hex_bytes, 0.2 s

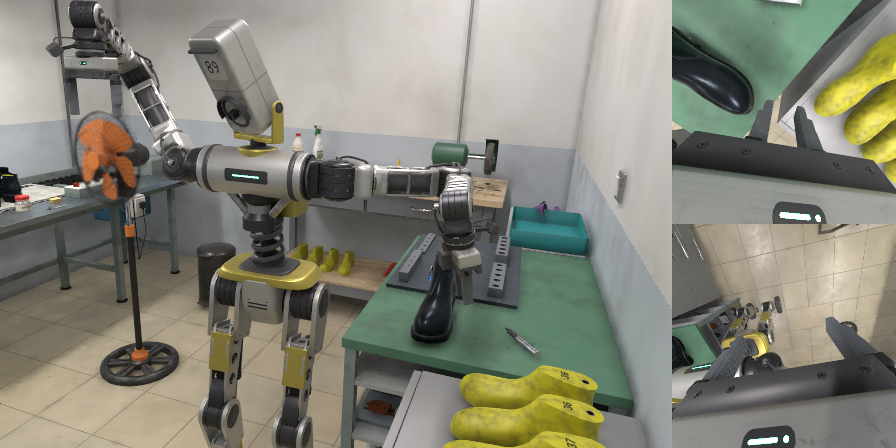R -560 107 1232, 0 100 0, -95 0 31, 110. L 296 454 1031, 21 97 8, 14 6 -99, 30. Base. Camera 624, 1 28 96, 100 -4 0

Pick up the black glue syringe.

8008008008008008000008F17D085686C81C64DB97800800800
